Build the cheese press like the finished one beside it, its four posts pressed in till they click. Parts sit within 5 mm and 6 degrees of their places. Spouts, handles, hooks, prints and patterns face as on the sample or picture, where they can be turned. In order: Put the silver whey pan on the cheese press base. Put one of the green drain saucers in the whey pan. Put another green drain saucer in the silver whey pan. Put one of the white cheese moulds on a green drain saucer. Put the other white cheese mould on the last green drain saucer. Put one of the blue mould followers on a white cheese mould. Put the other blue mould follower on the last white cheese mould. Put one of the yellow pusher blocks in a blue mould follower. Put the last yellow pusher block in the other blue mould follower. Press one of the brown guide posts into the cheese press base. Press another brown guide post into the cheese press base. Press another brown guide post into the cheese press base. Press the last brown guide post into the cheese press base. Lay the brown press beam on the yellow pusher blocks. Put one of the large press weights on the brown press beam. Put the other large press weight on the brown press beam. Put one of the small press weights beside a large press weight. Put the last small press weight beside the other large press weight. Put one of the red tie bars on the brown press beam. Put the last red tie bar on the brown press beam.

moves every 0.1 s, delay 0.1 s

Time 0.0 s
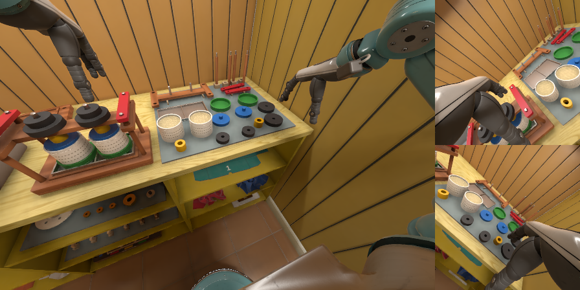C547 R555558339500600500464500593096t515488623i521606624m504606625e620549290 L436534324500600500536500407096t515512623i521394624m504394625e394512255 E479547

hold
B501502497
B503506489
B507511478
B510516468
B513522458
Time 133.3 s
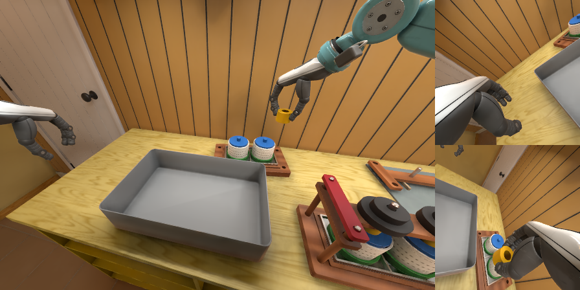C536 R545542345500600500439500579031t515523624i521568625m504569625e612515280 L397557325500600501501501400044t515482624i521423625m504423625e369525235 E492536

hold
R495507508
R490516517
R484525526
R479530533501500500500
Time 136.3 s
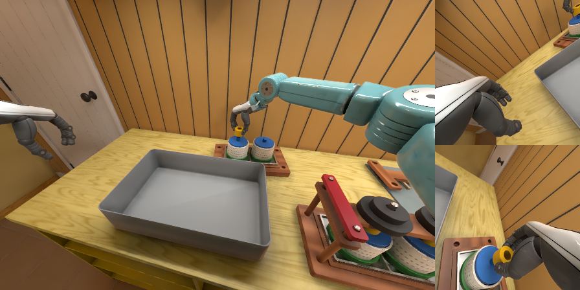C536 R522578383499600502440498580031t515523624i521568625m504569625e580529306 L397557325500600501501501400044t515482624i521423625m504423625e369525235 E492536

R499513500
R500513500
R501512501
R501511501e499502501
R500507501
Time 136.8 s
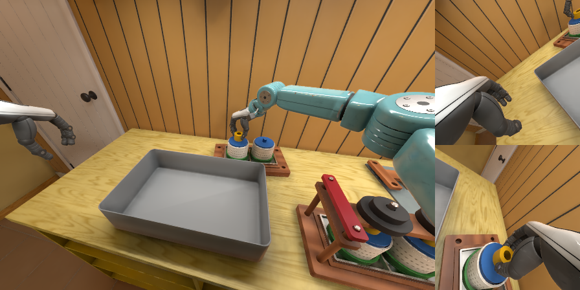C536 R522584384499600502440498580031t515523624i521568625m504569625e580532307 L397557325500600501501501400044t515482624i521423625m504423625e369525235 E492536

hold
hold
R500501500t500508499i500495499m500497500
Rt500503500i500498500m500499500
Rt500499500i500501500m500501500
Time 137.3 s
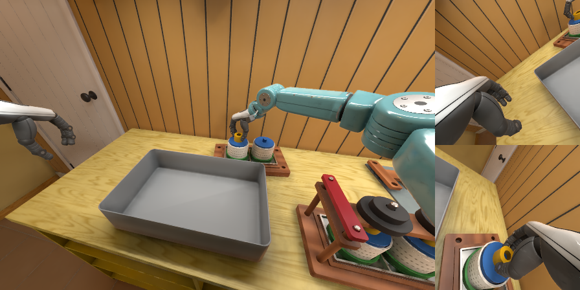C536 R521585384499600502440498580031t515523624i521568625m504569625e580532307 L397557325500600501501501400044t515482624i521423625m504423625e369525235 E492536

R500500500t500499500i500501500
R500492500t500498500i500502500m500502500
R501481498t500498500i500503500m500503500
R506472490500497500500t500495500i500506500m500506500
R512470479500494500500t500493500i500508500m500508500
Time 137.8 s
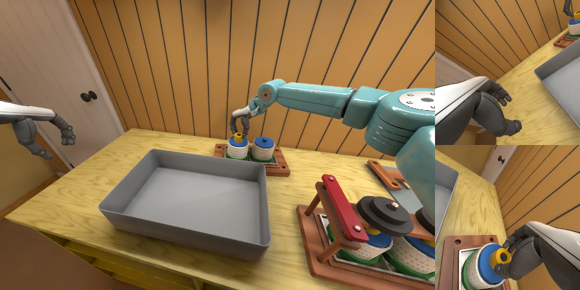C536 R522580383499600502439498579037t515520624i521572625m504573625e580530306 L397557325500600500501500400044t515482624i521423625m504423625e369525235 E492536

R519472468499491500500
R524475461499488499500i500504500e539487479
R526476458499487499500e539491476
R526477457499487500500e537495475
R526478457498487500500e534497474
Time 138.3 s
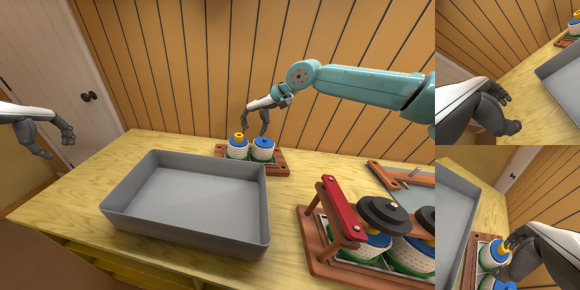C536 R533567365500600502425499566051t515514624i521580625m504580625e598524297 L397558326500600501501501400044t515482624i521423625m504423625e369525236 E492536

R525479460498487500500
R519483468499490500500
R513488477499493500500
R507494488
hold
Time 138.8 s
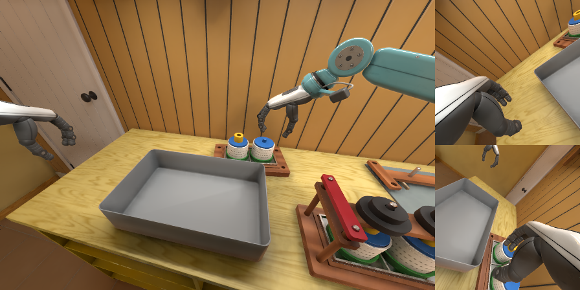C536 R543558348500600501415499552051t515514624i521580625m504580625e612524286 L397558326500600501501501400044t515482624i521423625m504423625e369525236 E492536

R500500500
hold
B500499499
B498491491
B493478477
R504500500500500500500 B489464463
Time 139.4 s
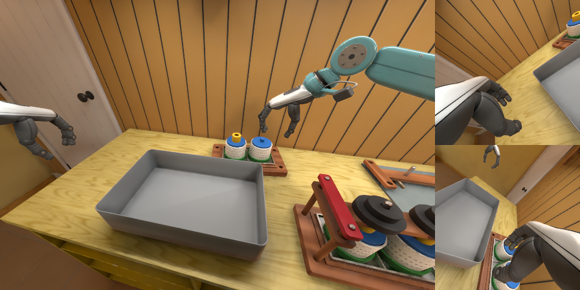C536 R544558347500600500415500552051t515514624i521580625m504580625e611524286 L397558326500600500501500400044t515482624i521423625m504423625e369525234 E492536

B485453453
B484449448
B485451450
B487459458
B491471470
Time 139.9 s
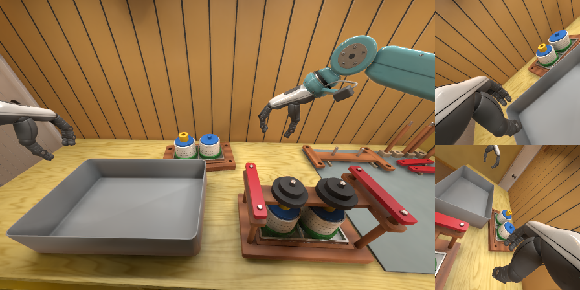C536 R543558347500600500415500552051t515514624i521580625m504580625e608524287 L397558326499600500501500400044t515482624i521423625m504423625e365525234 E492536

B495486484
R496500500 B499492491
B500483484
B499467468
B497454455
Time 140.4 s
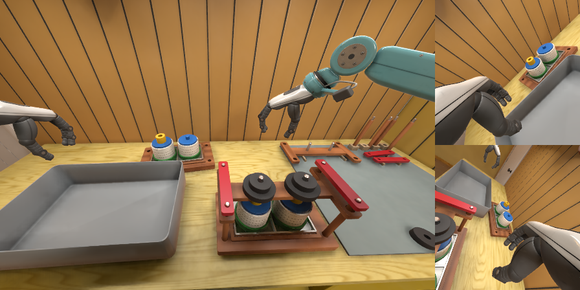C536 R544557347501600500415501552051t515514624i521580625m504580625e611524286 L397558326500600501501501400044t515482624i521423625m504423625e369525234 E492536

B497447449
B497447449
B497453455
B498464466
B499480480
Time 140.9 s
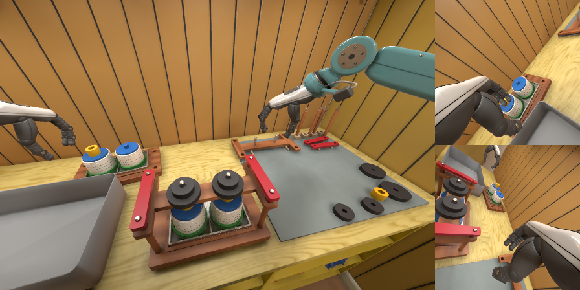C536 R543558347500600500415500552051t515514624i521580625m504580625e608524286 L397558325499600500501500400044t515482624i521423625m504423625e366525233 E492536

B500491490
B503488486
B506473472
B508458458
B510449449
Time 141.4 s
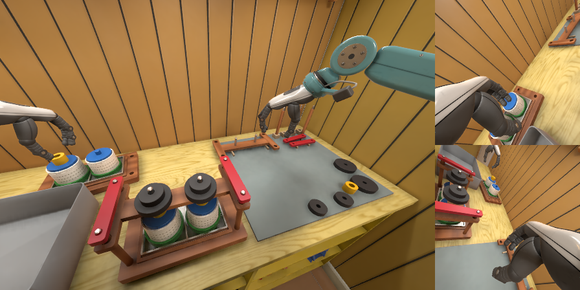C536 R544557347501600500415501552051t515514624i521580625m504580625e609524286 L397558326500600501501501400044t515482624i521423625m504423625e367525233 E492536

B510447447
B509451451
B507460460
B505475474
B502491490
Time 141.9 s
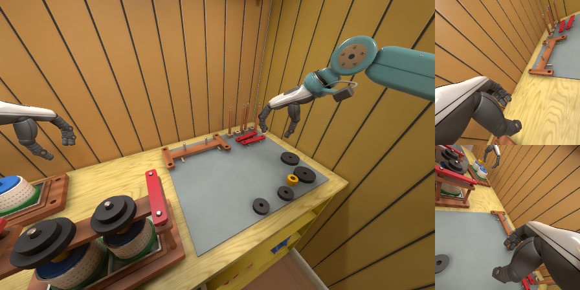C536 R543558347500600500415500552051t515514624i521580625m504580625e609524285 L396557325499600500501500400044t515482624i521423625m504423625e366525233 E492536

hold
hold
hold
hold
hold
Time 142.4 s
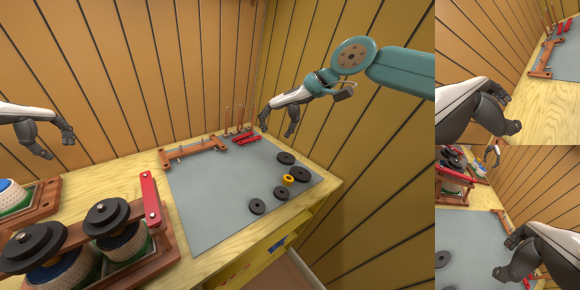C536 R543558347500600500415500552051t515514624i521580625m504580625e612524285 L397558326500600501501501400044t515482624i521423625m504423625e369525235 E492536

hold
hold
R501502500
R505509500t500498500i500502500m500502500
R511518500
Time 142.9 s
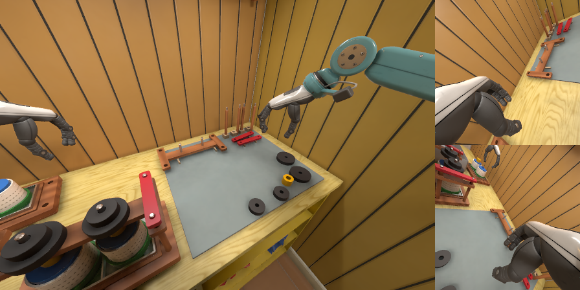C536 R544558347500600500415500552051t515514624i521580625m504580625e612524285 L397558326500600501501501400044t515482624i521423625m504423625e369525235 E492536

R517529500
R522538501
R525542501
R525543501
R525543500e510514490
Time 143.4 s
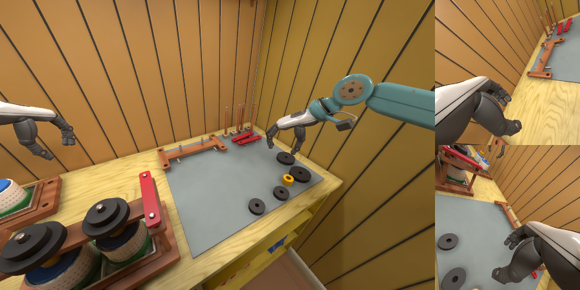C536 R554576348500600500415500552055t515512624i521581625m504582625e618533281 L397558326500600501501501400044t515482624i521423625m504423625e369525235 E492536

R525543500
R524541501
R523539501
R518531500
R512521500
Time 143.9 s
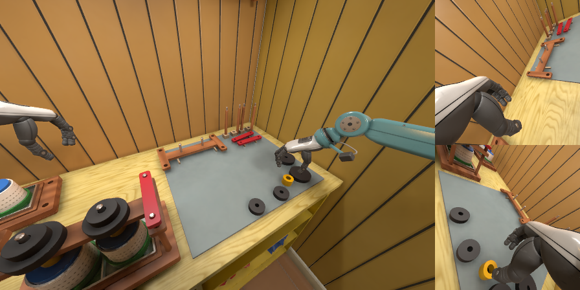C536 R567598348500600500415500552055t515512624i521581625m504582625e622541276 L397558326500600501501501400044t515482624i521423625m504423625e369525235 E492536

R506510500
R502503500
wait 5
R499500500
hold
hold
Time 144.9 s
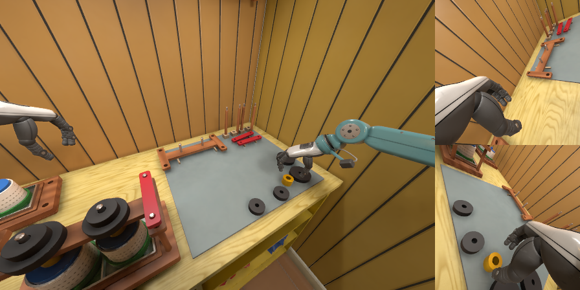C536 R569602348500600500415500552055t515512624i521581625m504582625e623543275 L397558326500600501501501400044t515482624i521423625m504423625e369525236 E492536

hold
R500508500
R500517500
R500521500
R500519500t501503500i500497500m500497500
R500516500t501506500i500495500m500495500
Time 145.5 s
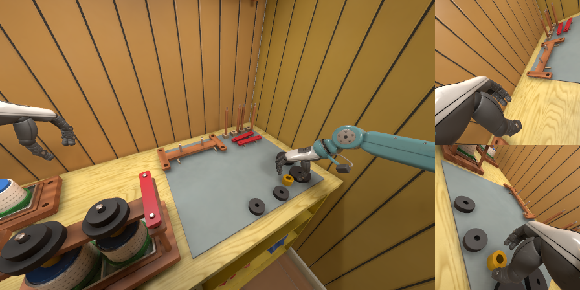C536 R569608348500600500415500552055t515512624i521581625m504582625e623544276 L397558326500600501501501400044t515482624i521423625m504423625e369525235 E492536

R500513500i500495500m500495500
R499507500t500505500i500495500m500495500
Rt500504500i500495500m500495500e500497500
Rt500504500i500495500m500495500
Rt500504500i500495500m500495500
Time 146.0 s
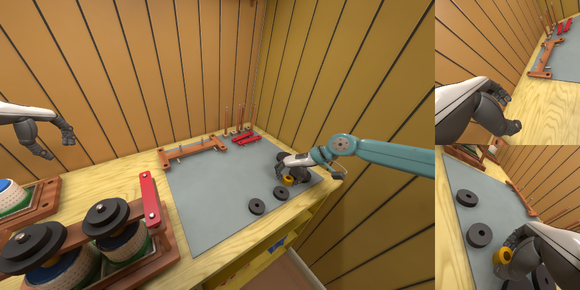C536 R569613348500600500415500552040t515519625i521574625m504574625e622546277 L397558326500600500501500400044t515482624i521423625m504423625e369525236 E492536

Rt500504500i500495500m500495500
Rt500505500i500494500m500495500
Rt500502500i500498500m500499500
Rt500506499i500497499m500499499
Rt500511497i500495498m500498498
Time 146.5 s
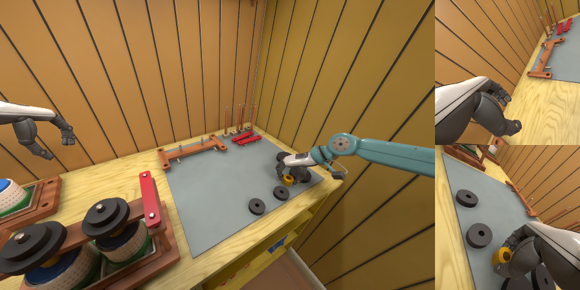C536 R569613348500600500415500552033t516521625i521569626m504569626e622545277 L397558325500600501501501400044t515482624i521423625m504423625e369525235 E492536

Rt500512497i500494498
Ri499492498m501495499
hold
hold
R500494500t500507499i500495499m500497499
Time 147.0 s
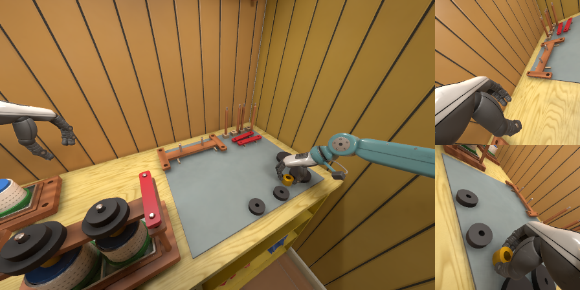C536 R569613348500600500415500552031t515523624i521568625m504569625e622545277 L397558325500600501501501400044t515482624i521423625m504423625e369525235 E492536

R500487500
R498480500500503500500
R496475500500506500500
R492470501500511500500
R489468501500515500500
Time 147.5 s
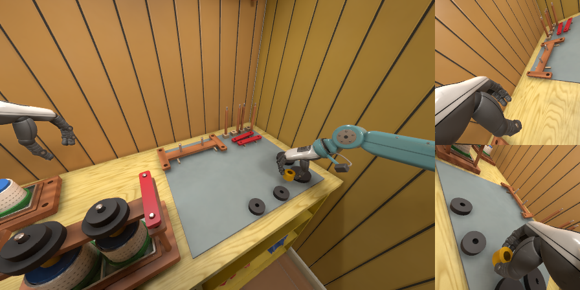C536 R567604348500600500418500557031t515522624i521568625m504569625e623543275 L397558325500600501501501400044t515482624i521423625m504423625e369525235 E492536

R487467501500517500500t501509498
R486467501500517500500t501510498i499494499m500496499e499485500
R486467501500517501500t501511498
R488469501500516501500t501511498i499493499
R491476500500513500500
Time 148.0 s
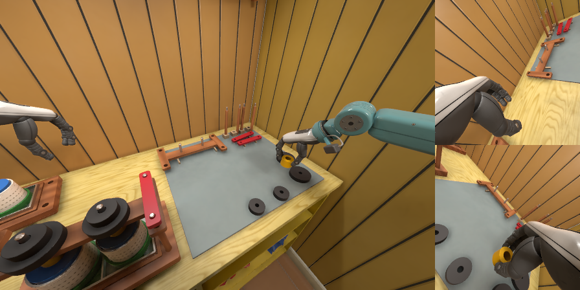C536 R561586348500600500439500579031t516523624i521569625m504569625e623537275 L397558326500600501501501400044t515482624i521423625m504423625e369525236 E492536

R493484500500509500500i500493498
R496492500499505500500t500508499i500495499m501497499
hold
R500500500500500500500
R500500500
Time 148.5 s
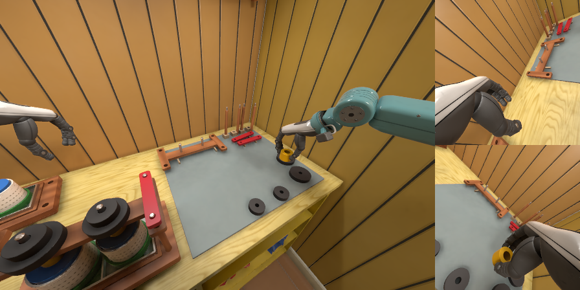C536 R558580348500600500449500586031t516523625i521569626m504569625e622534276 L397558326500600500501500400044t515482624i521423625m504423625e369525235 E492536

B500501501
B499504510
B498509526
B496516542
B495521555
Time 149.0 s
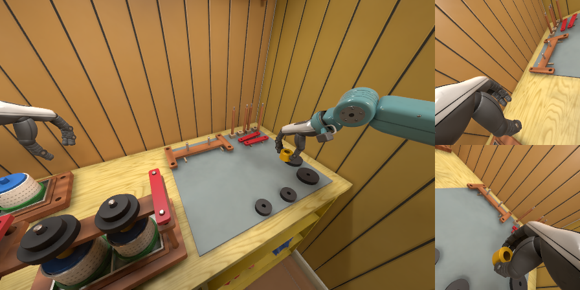C536 R558580348500600500448500586031t516523625i521569626m504569625e623534274 L397558326499600500501500400044t515482624i521423625m504423625e370525238 E492536

B495523562
B494523563
B494521558
B496517548
B498512533
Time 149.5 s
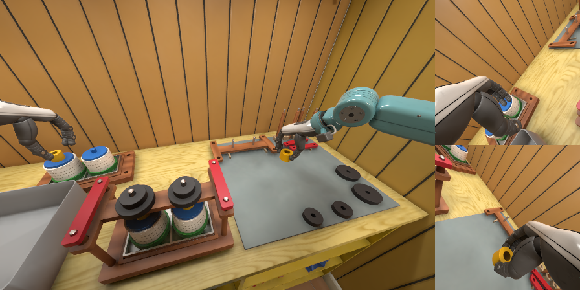C536 R558580348500600500448500586031t516523625i521569626m504569625e624534274 L397558326500600501501501400044t515482624i521423625m504423625e371525238 E492536

B499506516
B500504510
B501507520
B502514538
B502520553
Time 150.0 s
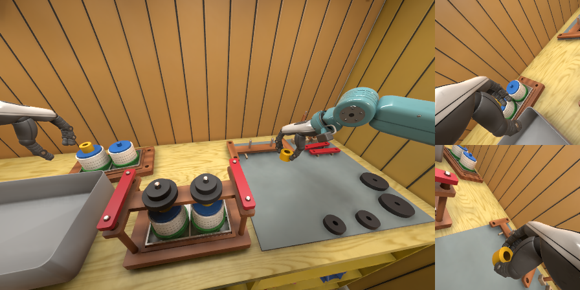C536 R558580348500600500448500586031t516523625i521569626m504569625e623534274 L397557326499600501501501400044t515482624i521423625m504423625e369525237 E492536

B502523562
B502524564
B502523559
B501519550
B501513536
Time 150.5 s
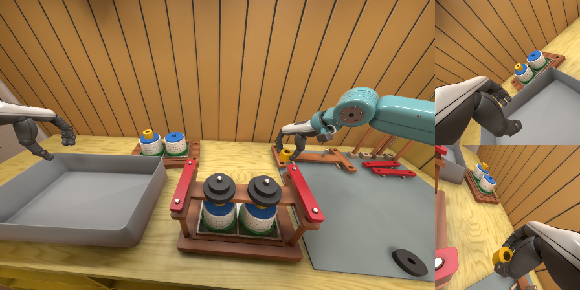C536 R558580348500600500448500586031t516523625i521569626m504569625e625534274 L397558326500600501501501400044t515482624i521423625m504423625e371525238 E492536

B501507519
B501503510
B503506517
B506512534
B508518550
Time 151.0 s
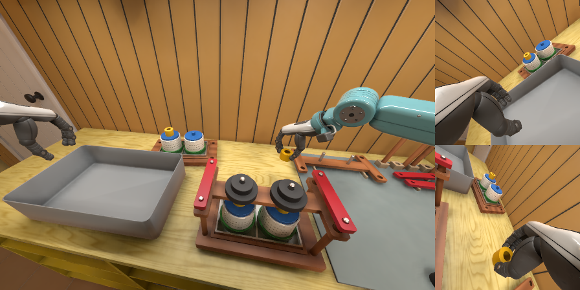C536 R558580348500600500448500586031t516523625i521569626m504569625e622534274 L397557326499600501501501400044t515482624i521423625m504423625e369525237 E492536

B509521561
B510522564
B509521561
B508519552
B506514539
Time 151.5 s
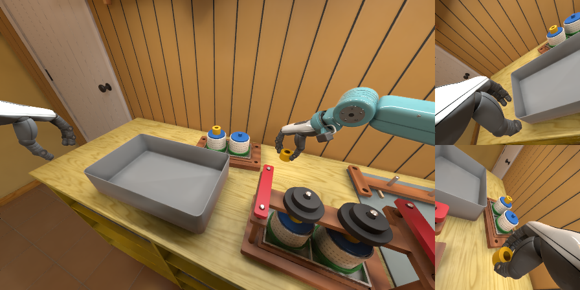C536 R558580348500600500448500586031t516523625i521569626m504569625e624534273 L397558326500600501501501400044t515482624i521423625m504423625e371525238 E492536

B503507522
hold
hold
hold
hold
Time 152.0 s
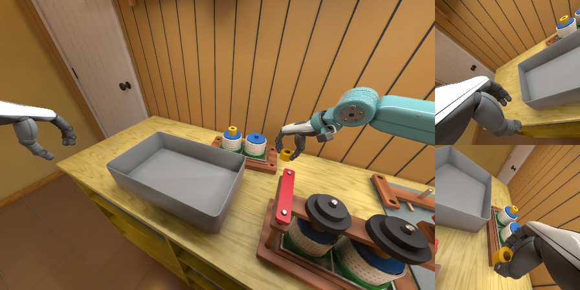C536 R558580348500600500448500586031t516523625i521569626m504569625e621534276 L397558326500600501501501400044t515482624i521423625m504423625e369525235 E492536

hold
hold
R496495510500503500500
R491490522500507500500
R486485535500512500500
